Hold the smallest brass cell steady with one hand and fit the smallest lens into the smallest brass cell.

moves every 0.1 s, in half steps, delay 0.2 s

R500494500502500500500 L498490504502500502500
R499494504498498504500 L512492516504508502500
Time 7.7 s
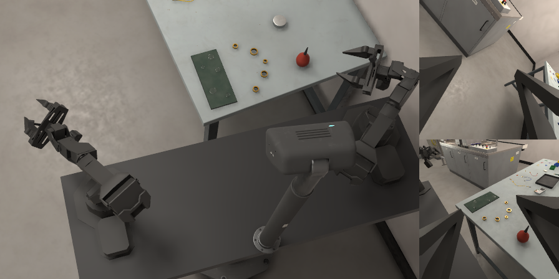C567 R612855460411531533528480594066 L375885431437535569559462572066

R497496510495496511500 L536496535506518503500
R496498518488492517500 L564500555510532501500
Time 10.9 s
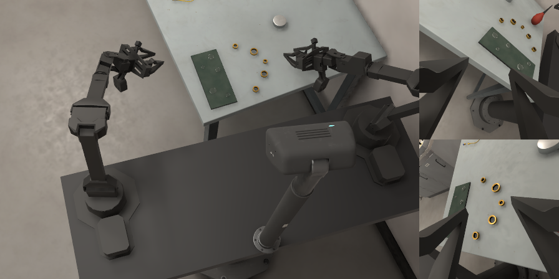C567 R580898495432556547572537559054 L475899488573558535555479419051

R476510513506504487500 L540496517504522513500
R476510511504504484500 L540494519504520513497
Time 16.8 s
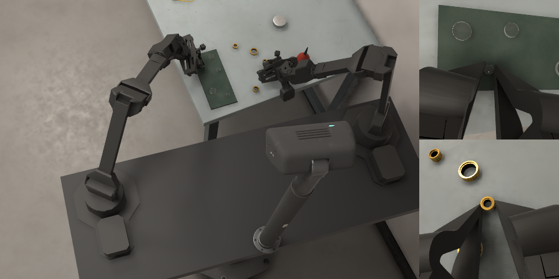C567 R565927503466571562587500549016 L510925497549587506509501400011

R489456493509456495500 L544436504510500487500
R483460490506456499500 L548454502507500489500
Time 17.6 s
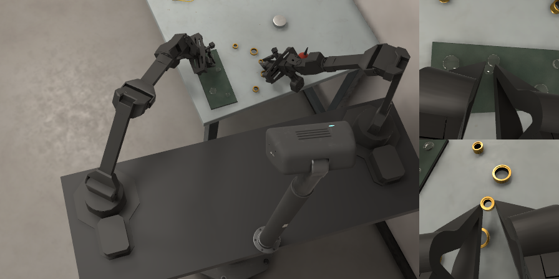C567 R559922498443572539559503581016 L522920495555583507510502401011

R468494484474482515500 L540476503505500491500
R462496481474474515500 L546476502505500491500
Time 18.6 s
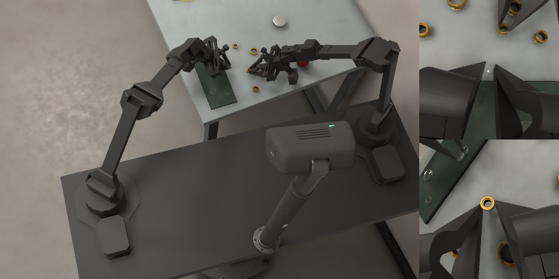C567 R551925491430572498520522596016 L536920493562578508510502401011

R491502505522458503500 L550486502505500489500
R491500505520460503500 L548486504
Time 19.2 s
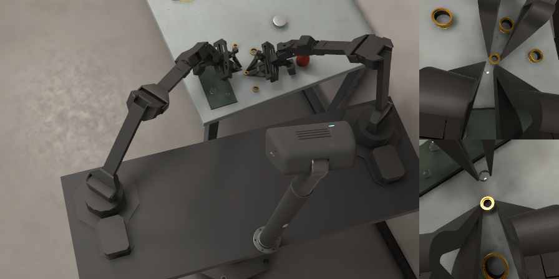C567 R550928490433573486487507599017 L545922492566574509511502401011

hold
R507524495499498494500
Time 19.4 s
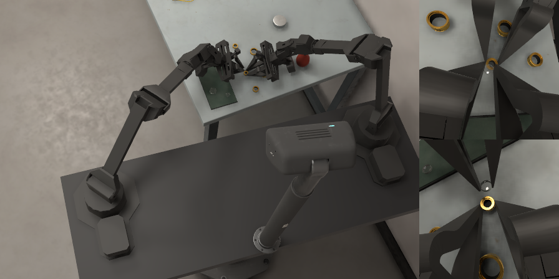C567 R550928490433573485483504598016 L547922492567574509511502401011

R509524493497500494500
hold
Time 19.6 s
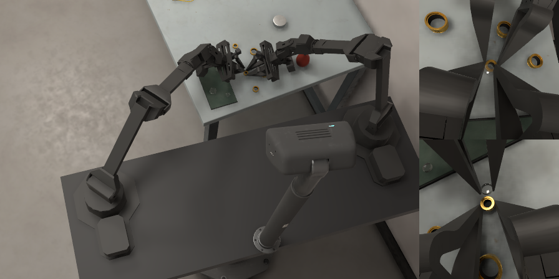C567 R550928490433573485482504598016 L547922492567574509511502401011

hold
L512486504505502493500
L518492502505506489500
L518494500505506489500
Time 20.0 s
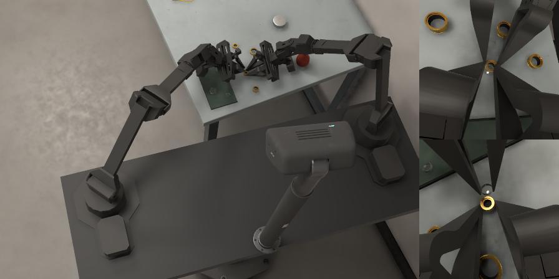C567 R550928490433573485483504598016 L547922492568573509510503401011

hold
hold
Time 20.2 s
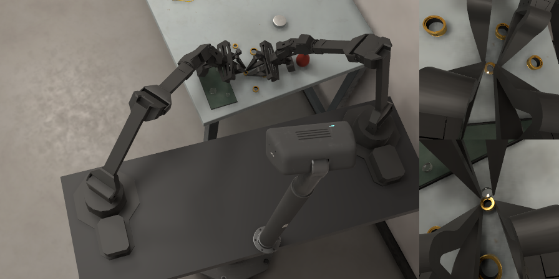C567 R550928490433573485483504598016 L548923492570571508508504400011

L506486503501500496500
hold
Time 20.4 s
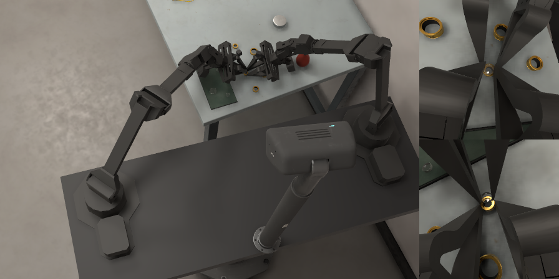C567 R550928490433573485483504598016 L549923492570571508507504400011

hold
L505484505503502494500
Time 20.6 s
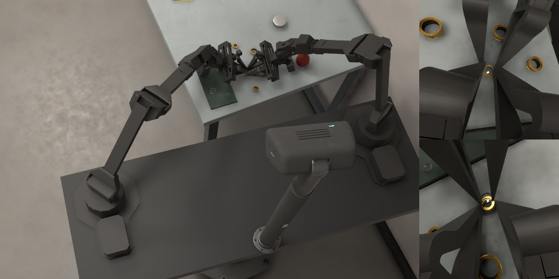C567 R550928490433573485483504598016 L549924492570571507507503400011

L507484505505502495500
L507490505505502495500
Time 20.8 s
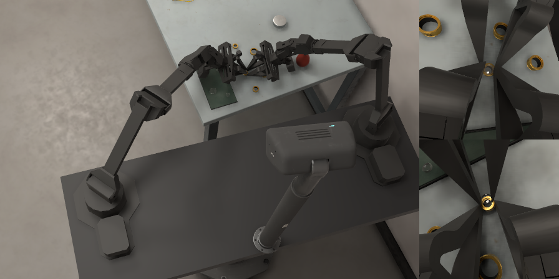C567 R550928490433573485483504598016 L549924492571570507507503400011

L505496507
L503496506
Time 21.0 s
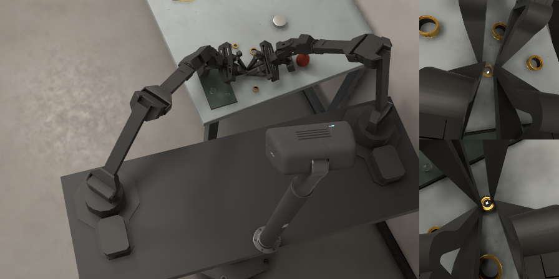C567 R550928490433573485483504598016 L549924492571570507506504400011

hold
L499494504502500498500
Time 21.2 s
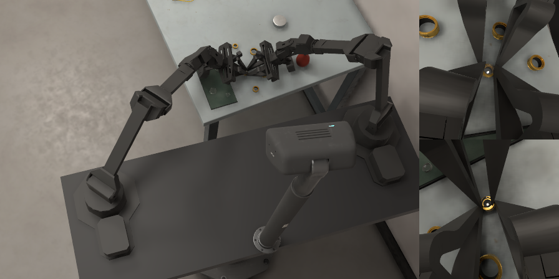C567 R550928490433573485483504598016 L549925492572570507506504400011

L496494503502502500500
hold
hold
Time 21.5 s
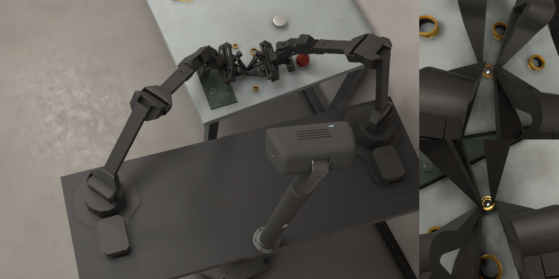C567 R550928490433573485483504598016 L549925492572570506505504400011

L496494503
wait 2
L499486504502500498503
L502480502
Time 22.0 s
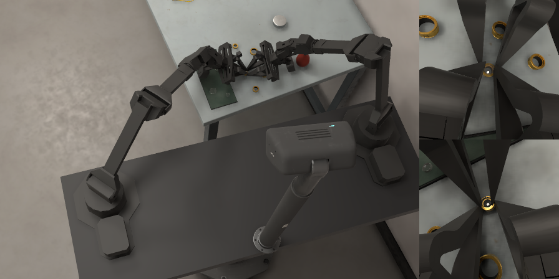C567 R550928490433573485483504598016 L549925492572570506505504400011

L502480502504500499500
hold
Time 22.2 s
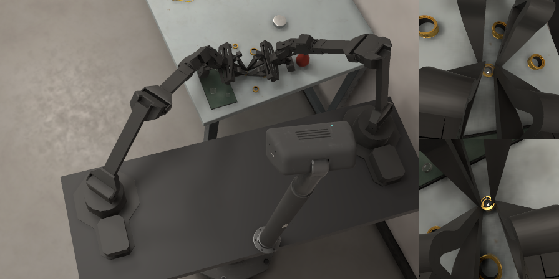C567 R550928490433573485483504598017 L549925492572570506505504400012

hold
R502502498500498498510 L501470504504500497505
R496480503504498502507 L503462504506500497500
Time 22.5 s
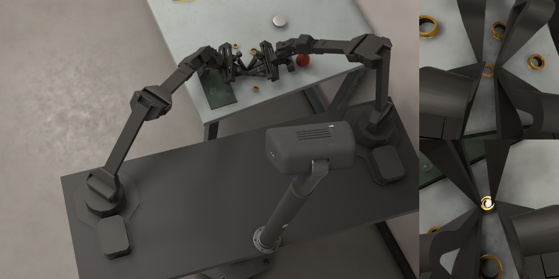C567 R550928490433573485483504598017 L549925492572569506505504400012

R493472511505500505500 L503456506
R491466511 L503448508507500495503
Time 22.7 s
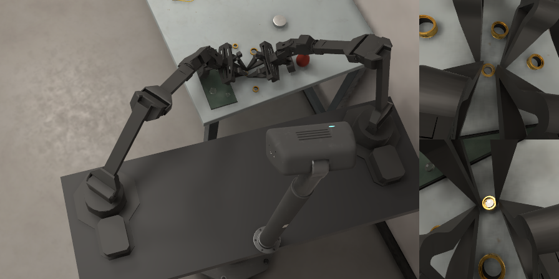C567 R550928490434573484482504598025 L550925491572569506505504400017

R489448511507500507500 L495432507
R489424511507500507518 L485410508506500497520
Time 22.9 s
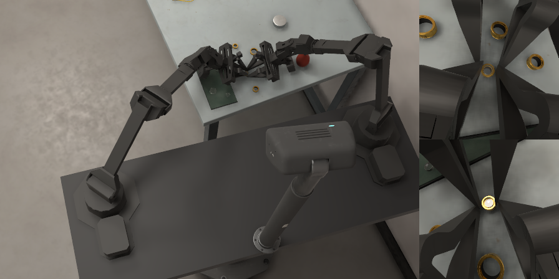C567 R550928490434573484482504598024 L550925491572570506505504400019

R493394511 L467380506
R496374514509498507523 L449358506508502497528
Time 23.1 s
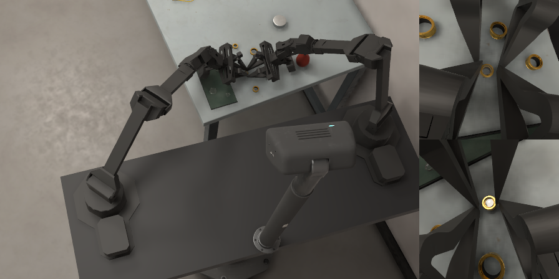C567 R550926490434574485483505598043 L549923491572570506505503400038

R502370518 L433356506508500497500
R504380519 L428366511
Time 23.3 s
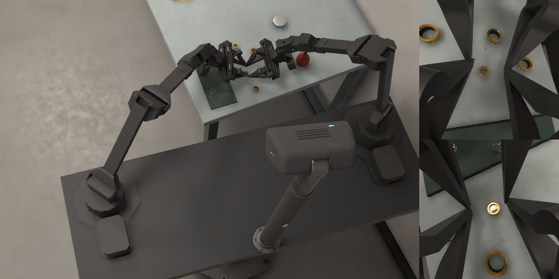C567 R549919489434573484482504598066 L548916489571570505503503400065

R500406512507500505500 L446392509
hold
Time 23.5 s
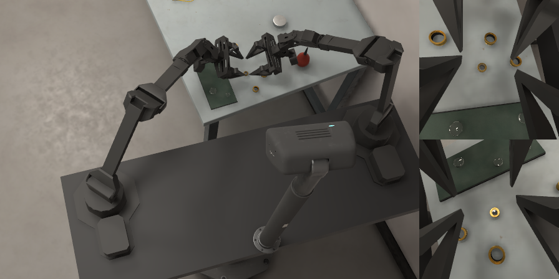C567 R550911490434574485482504598066 L541909490571570505504504400066

L495442495
hold
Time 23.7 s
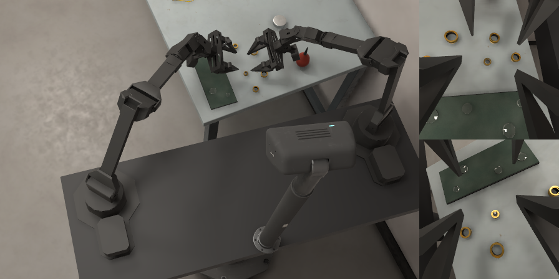C567 R551908491434574485482504598066 L538905491571570506505504400066

hold
hold
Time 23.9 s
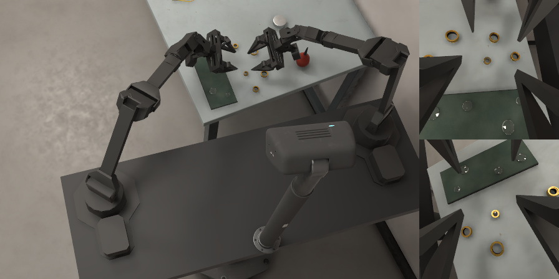C567 R551908491435574485482504598066 L538905491571570506505504400066

hold
hold
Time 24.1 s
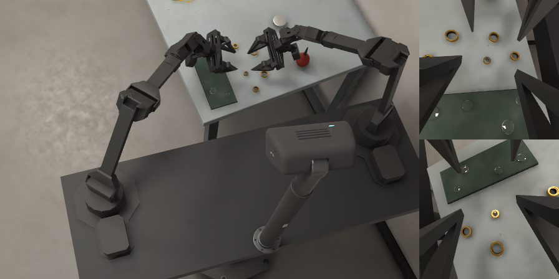C567 R551908491435574485482504598066 L538905491571570506505504400066

hold
hold
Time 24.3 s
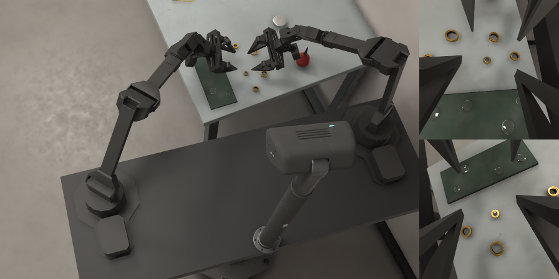C567 R551908491435574485482504598066 L538905491571570506505504400066

hold
hold
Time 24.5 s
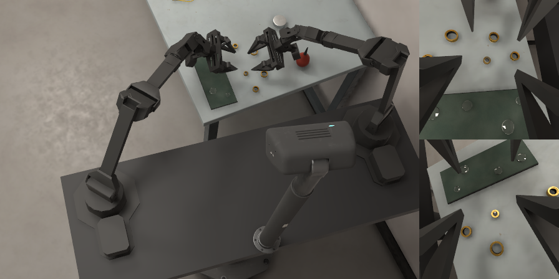C567 R551908491435574485482504598066 L538905491571570506505504400066

hold
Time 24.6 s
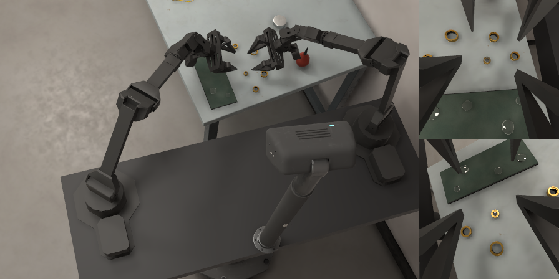C567 R551908491435574485482504598066 L538905491571570506505504400066

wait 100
L504454501
hold
hold
hold
hold
hold
hold
hold
hold
hold
hold
hold
hold
hold
hold
hold
hold
hold
hold
hold
hold
hold
hold
hold
hold
hold
hold
hold
hold
hold
hold
hold
hold
hold
hold
hold
hold
hold
hold
hold
hold
done
